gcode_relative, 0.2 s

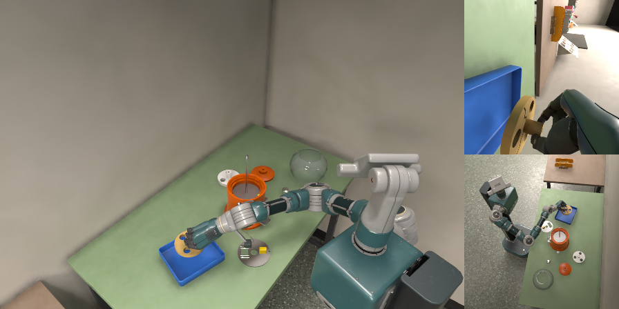R 524 252 971, 79 25 -55, -30 95 0, 8, tips 15 31 124, 15 62 125, 7 45 63, -10 43 56, -22 42 51. Base. Camera -162 555 1910, 64 -46 -61, -59 -81 -1

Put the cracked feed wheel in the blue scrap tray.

G91 G1 X5.5 Y-4.8 Z-12.0 A0.0 B0.0 C0.0 S0.0
